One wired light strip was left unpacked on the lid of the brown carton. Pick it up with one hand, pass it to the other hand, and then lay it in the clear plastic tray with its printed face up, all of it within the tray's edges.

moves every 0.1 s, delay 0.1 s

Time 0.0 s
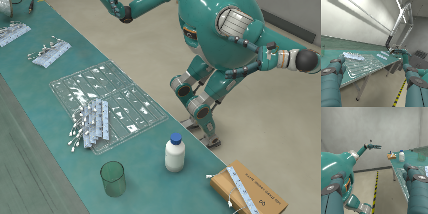C545 R468652556571507430430516431126t500425646i512574647m488574647e453706636 L561652459402507520516467593126t500575645i512426647m488426647e652686502

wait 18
Rt500501500i500499500m500499500 L500501499t500499500i500501500m500501500
R497502497498501504500t500509500i500491500m500491500 L500505493503500498500t500491500i500509500m500509500
R494505494497501508500t500512500i500488500m500488500 L499509485507499496500t500488500i500512500m500512500
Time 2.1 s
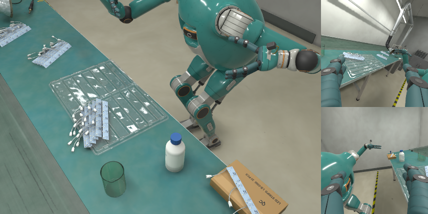C545 R468652556571507430430516431126t500425646i512574647m488574647e453706636 L561652459402507520516467593126t500575645i512426647m488426647e652686502

R491508491495501512500t500511500i500489500m500489500 L499514476511498493500t500489500i500511500m500511500
R489510488494502516500t500508499i500490499m500490499 L499518469514498490500t500491500i500511500m500511500
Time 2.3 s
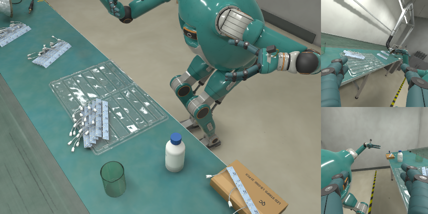C545 R467653554570510429428510431116t500433646i512566647m488566647e452705635 L561654456402509519515462591117t500568646i512434647m488434647e652685500

R488510487493502517500t500507500i500489500m500489500 L499519466515498489500t500493500i500511500m500511500
R488509487493501518500t500506500i500489500m500489500 L499518466514497489500t500494500i500511500m500511500
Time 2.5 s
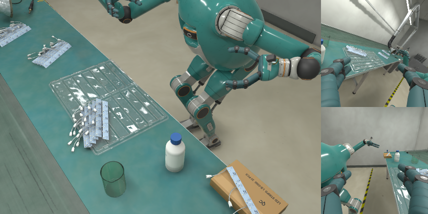C545 R464656552567515427427499432105t500438646i512560647m488560647e452705633 L561658449403514519511452587106t500562646i512439647m488439647e652680496

R489509487494501518500t500506500i500488500m500488500 L498517466514496488500t500494500i500511500m500511500e497472480
R490509488494501518500t500507500i500489497m500489497 L498517466514496488500t500494499i500511497m500511497e494472478
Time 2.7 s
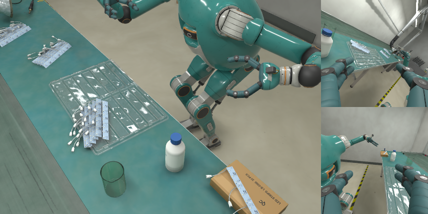C545 R461658549564520426427485433094t500442646i512553647m488553647e451704632 L561662442404520520505442581094t500558646i512447647m488447647e651676492

R490509488494500518500t500507500i500489493m500489493 L498516467513495488500t500493499i500511493m500511493e492473478
R490509488494499518500t500508500i500488487m500488487 L498515468512495487500t500492500i500512488m500512488
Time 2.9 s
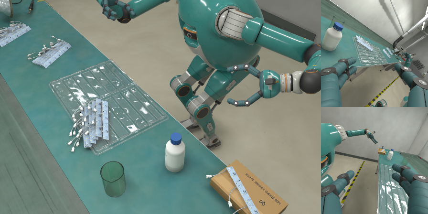C545 R460659547562524425429476434086t500445646i512548647m488548647e450703630 L561665436405525519499435576087t500555646i512451647m488451647e650669486

R491509488495499518500t500509497i500488486m500488486 L499515468512494487500t500491498i500512486m500512486
R492508488495499518500t500509494i500489490m500489490 L499515469511494487500t500491495i500511490m500511490
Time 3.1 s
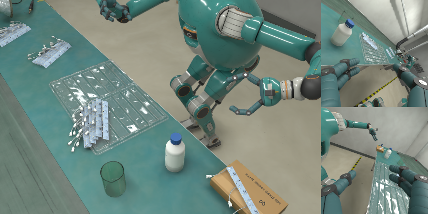C545 R457662544558530424435460435071t500450646i512538640m488538640e450701628 L561670428408534519487427567072t500550645i512461641m488461641e647663481

R493507488495498518500t500509491i500497495m500497495 L498515470510493486500t500491492i500504495m500504495
R493507489495497518500t500510488i500497499m500497499 L497514471510493486500t500490488i500503498m500503498
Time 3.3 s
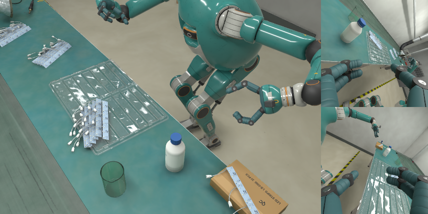C545 R455664541554535423442449436057t500456643i512531632m488531632e449700627 L561673421411541518477423560058t500544644i512469632m488469632e644659476

R493508489496497518500t500511489 L498513472510492486500t500489488
R493507489496497518500t500509494i500499500m500499500 L498513473509492486500t500491493i500501500m500501500
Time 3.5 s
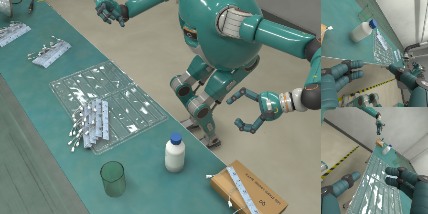C545 R454665539552538423449442437052t500460639i512529631m488529631e448699626 L560676416413547517469422554052t500540640i512470631m488470631e640654472

R494506489496497518500t500503503i500495499m500495499 L498513475508492486500t500496502i500505499m500505499
R494506489496496518500t500495504i500499500m500499500 L498513476508492486500t500506505i500501500m500501500
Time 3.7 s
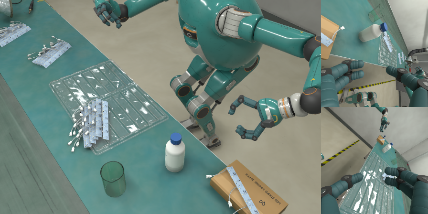C545 R452667536547544423462432438042t500469631i512528631m488528631e448698624 L560679408419557516455423544043t500531631i512471630m488471630e635650467

R495506489497496518500t500499498 L498513477508491486500t500501498e477489484
R496507490497495518500t500502495 L498512478507490485500t500499496e477492485
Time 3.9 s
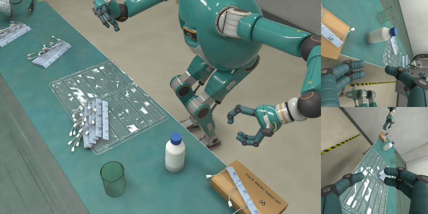C545 R450669534543548423474425439041t500468634i512526630m488526630e447696623 L560682403425564516444425537041t500531634i512474630m488474630e630646463

R496506490497495518500i500501500m500501500 L498512480506490485500t500496495e478495486
R496505490498495518500t500503498 L498512481505490486500t500497498e479496488
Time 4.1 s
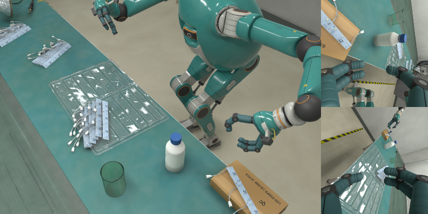C545 R449671531539552424487421440041t500468631i512527631m488527631e446695622 L560685398431571514434430528042t500532631i512473630m488473630e625644460

R496506490498494518500 L498512482505490485500e476495487
R496506490498494517500t500501500 L498513484504490485500
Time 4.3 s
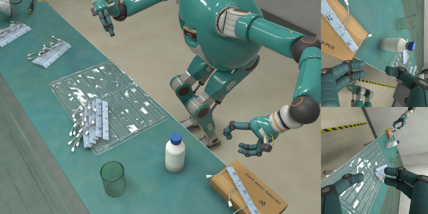C545 R448672529535556425500419441040t500470629i512527631m488527631e446694621 L560688394438578512425437520041t500530629i512473630m488473630e620644457

R497505490499493517500 L498512486503490485500
R498505491499493518500 L499512487503489485500e479497491
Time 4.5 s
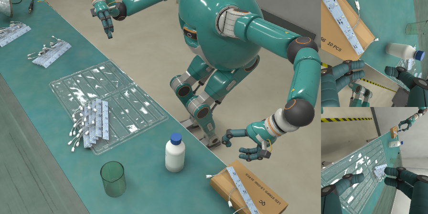C545 R447673527531559425514420442039t500471629i512527631m488527631e445692619 L559691390447584511417446512040t500529629i512473630m488473630e615642454

R498505491499493518500 L498512488502489486500
R498505491499492517500 L497512489501489486500
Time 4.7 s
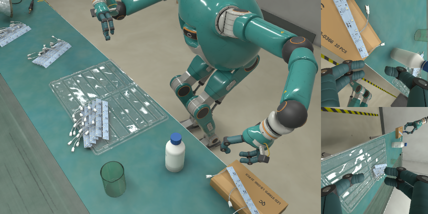C545 R447674525527563427528422444039t500471629i512527631m488527631e445691618 L560694387456589509410456503040t500529629i512473630m488473630e610641452

R498504491500492516500 L498513491501489485500
R499504491500492517500 L498513493501489485500
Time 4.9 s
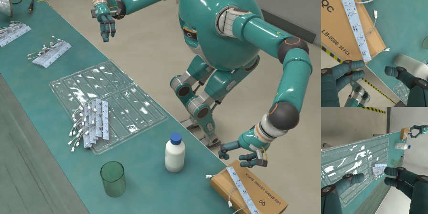C545 R446675523523565428541426446039t500471629i512527631m488527631e444689617 L559696385465593507406465495040t500529629i512473630m488473630e605641451

R499504491500492517500 L498513494500489485500
R500503491501491516500 L498513496499489485500
